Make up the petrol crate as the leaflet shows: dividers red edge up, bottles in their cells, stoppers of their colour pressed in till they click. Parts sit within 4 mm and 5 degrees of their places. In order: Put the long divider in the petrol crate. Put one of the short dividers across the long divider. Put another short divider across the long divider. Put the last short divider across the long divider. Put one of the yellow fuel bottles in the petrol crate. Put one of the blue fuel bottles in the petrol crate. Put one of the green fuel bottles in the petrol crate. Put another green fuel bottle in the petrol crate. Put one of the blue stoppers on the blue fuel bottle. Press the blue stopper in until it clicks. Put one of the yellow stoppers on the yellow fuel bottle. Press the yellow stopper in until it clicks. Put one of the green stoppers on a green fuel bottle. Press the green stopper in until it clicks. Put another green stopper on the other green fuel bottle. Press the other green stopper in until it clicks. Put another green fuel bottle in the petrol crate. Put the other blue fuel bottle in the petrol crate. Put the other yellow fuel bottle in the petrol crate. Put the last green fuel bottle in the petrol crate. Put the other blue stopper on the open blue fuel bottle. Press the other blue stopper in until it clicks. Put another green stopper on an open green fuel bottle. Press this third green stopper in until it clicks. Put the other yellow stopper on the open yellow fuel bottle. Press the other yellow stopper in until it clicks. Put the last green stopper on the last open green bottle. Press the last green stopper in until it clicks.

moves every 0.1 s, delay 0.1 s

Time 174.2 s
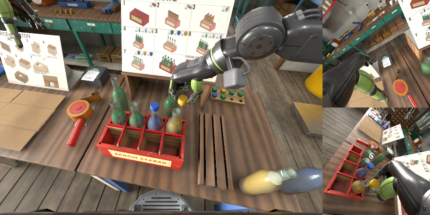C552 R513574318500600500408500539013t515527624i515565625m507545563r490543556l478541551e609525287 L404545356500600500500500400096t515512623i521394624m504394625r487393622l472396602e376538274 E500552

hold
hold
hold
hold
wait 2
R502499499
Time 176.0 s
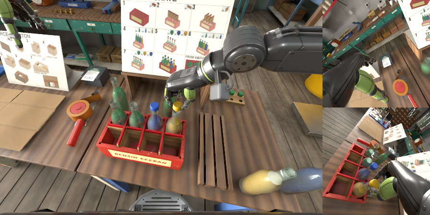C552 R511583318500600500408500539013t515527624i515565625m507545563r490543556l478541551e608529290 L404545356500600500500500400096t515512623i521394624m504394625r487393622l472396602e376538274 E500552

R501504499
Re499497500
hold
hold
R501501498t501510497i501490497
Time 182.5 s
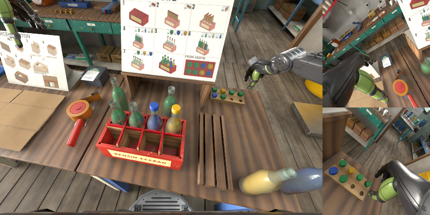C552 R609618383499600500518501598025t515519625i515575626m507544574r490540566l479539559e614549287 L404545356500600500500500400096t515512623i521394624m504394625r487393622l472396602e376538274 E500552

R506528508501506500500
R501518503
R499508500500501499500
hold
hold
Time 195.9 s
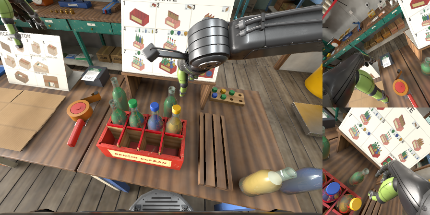C552 R522579335500600500504500600027t515518624i515576626m506544574r490540566l478539560e597519295 L404545356500600500500500400096t515512623i521394624m504394625r487393622l472396602e376538274 E500552

R553513511
R552514511500501499500
R552514513500502499500
R552514515e529518473
R551514517501501500500e524516474
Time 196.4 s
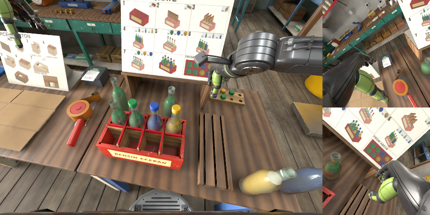C552 R550587343500600500506500600026t515519624i515575626m506544574r490540566l478539560e616530281 L404545356500600500500500400096t515512623i521394624m504394625r487393622l472396602e376538274 E500552

R550514519501501500500e519515477
R549515521500502500500
R547514524
R544514528
R541514532501501499500
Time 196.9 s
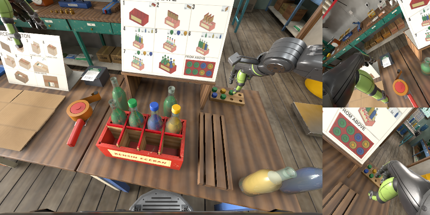C552 R576596356500600499508501600026t515519624i515575626m506544574r490540566l478539560e623538272 L404545357500600500500500400096t515512623i521394624m504394625r487393622l472396602e376538274 E500552

R537513536501502500500
R532512541501502500500e488501521
R528514544
R526516544501501499500
R523521541501502500500
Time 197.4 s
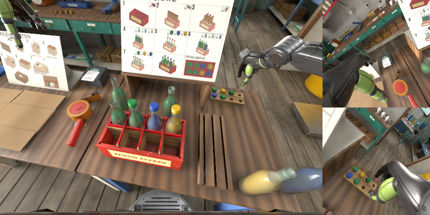C552 R594605378500600499511501599026t515519624i515575626m506544574r490540566l478539560e617541283 L404545356500600500500500400096t515512623i521394624m504394625r487393622l472396602e376538274 E500552

R519527536501502500500
R513533525
R506539512501501500500
R500537503501501500500
R498531499e491512508
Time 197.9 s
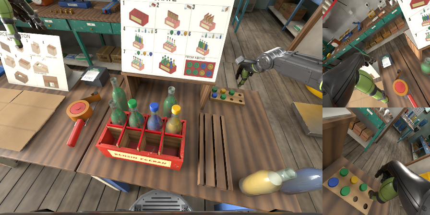C552 R600623390500600500513500599026t515519624i515575626m506544574r490540566l478539560e608552293 L404545356500600500500500400096t515512623i521394624m504394625r487393622l472396602e376538273 E500552

R498520499e493509506
R499507499e496504504
Re498502502
hold
hold
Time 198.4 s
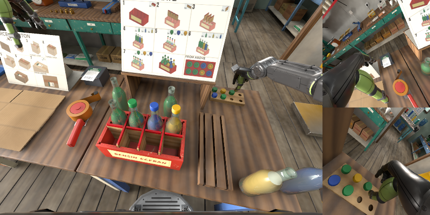C552 R600629390500600500513500599026t515519624i515575626m506544574r490540566l478539560e607554294 L404545356500600500500500400096t515512623i521394624m504394625r487393622l472396602e376538274 E500552

R499510498t500502500i500497499
R499522498t500506500i500493499m500500499r500500498l501501499
R499524498t500504500i500495500m500500501r499500500l501500500
R499519498t500504500i500497500
R500511498t500503500i500497500m500500501r500500501
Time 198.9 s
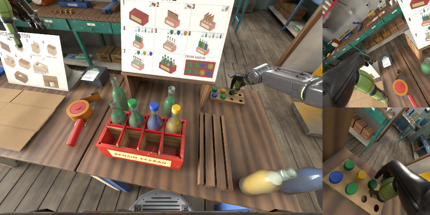C552 R599638390500600500513500599019t515523624i515570625m506544574r490540566l479539560e605559295 L404545356500600500500500400096t515512623i521394624m504394625r487393622l472396602e376538274 E500552

Rt500503500i500496500
Rt500504500
Rt500504500i500496500
Rt500504500i500501500
Rt500502499i500497499
Rt500506498i501492498m500500498r500500498l500501498
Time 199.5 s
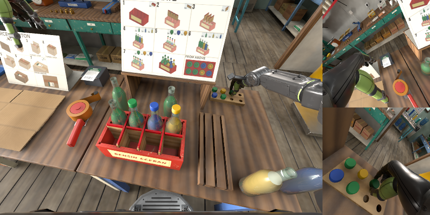C552 R599639390500600500513500599014t515527624i515568626m506544575r490540566l479539560e605560295 L404545356500600500500500400096t515512623i521394624m504394625r487393622l472396602e376538274 E500552

Rt501510497i502486496m500500497r500500497l500500497
Rt501511497m500500497l501500497
Rt501511497i501488497m500500497r500500497l501500497
Rm500500497r500500497
Rm500500497l500500498
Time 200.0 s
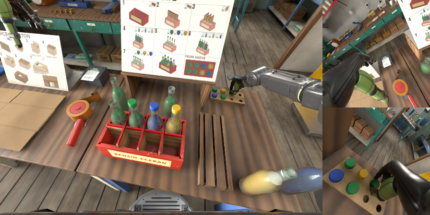C552 R599639390500600500513500599012t515528624i515566625m506544571r490540562l479539556e605560295 L404545356500600500500500400096t515512623i521394624m504394625r487393622l472396602e376538274 E500552

R499499498m500500497r500500497l500500498
R498498498
R499498498m500500497r500501497l500501498
hold
Rm500500497l500501498
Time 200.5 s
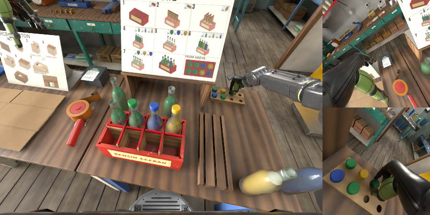C552 R599639390500600500513500599012t515528624i515566625m507544566r490541558l479540553e605560295 L404545356500600500500500400096t515512623i521394624m504394625r487393622l472396602e376538274 E500552

Rr499501498
R500492498
R500480498m500501498r500501499l500501499
R499466499
R499454499500498500500e507476496
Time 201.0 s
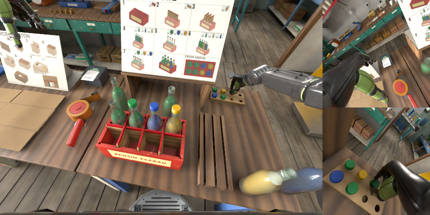C552 R599634389500600500513500599012t515528624i515566625m507544563r490542556l478541551e607556294 L404545356500600500500500400096t515512623i521394624m504394625r487393622l472396602e376538274 E500552

R499448499499496500500
R500446499499496500500
R497449496500495500500
R493454491500495500500
R486461481500495500500
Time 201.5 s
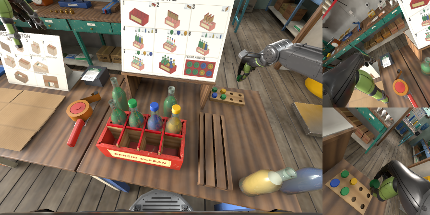C552 R598607389500600500506500600012t515528624i515566625m507545562r490542556l478542551e612544289 L404545356500600500500500400096t515512623i521394624m504394625r487393622l472396602e376538274 E500552

R479467471500495500500e514481481
R474474463499495500500
R470480459499495501500
R468484459500495501500
R466487460500495501500
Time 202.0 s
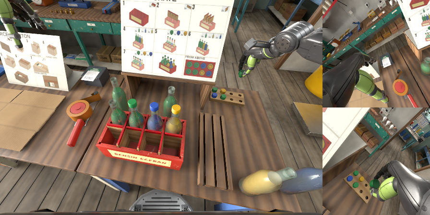C552 R585592371500600500497500600012t515528624i515566625m507545562r490542556l478542551e621537276 L404545356500600500500500400096t515512623i521394624m504394625r487393622l472396602e376538274 E500552

R463488462499494500500
R460488466499494500500e501491495
R456488470499495501500e496490503
R454488474499495501500e492489509
R453488477499495500500e489487513
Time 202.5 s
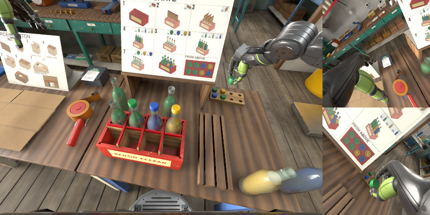C552 R563586353500600500487500599012t515528624i515566625m507545562r490542556l478542551e621533274 L404545357500600500500500400096t515512623i521394624m504394625r487393622l472396602e376538274 E500552

R452487479499495500500e485487518
R451487481499494501500e481486521
R451487483500494501500e477483522
R451487485500495500500e473482524
R450487486500495500500e470482524
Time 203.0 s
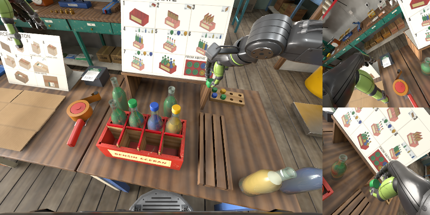C552 R537579343501600500477500597012t515528624i515566625m507545562r490542556l478542551e610525285 L404545356500600500500500400096t515512623i521394624m504394625r487393622l472396602e376538274 E500552

R450487488500495501500e467483523
R450487489500494501500e465484522
R451487490500494501500e462485521
R450487491500495500500
R450488491500495500500
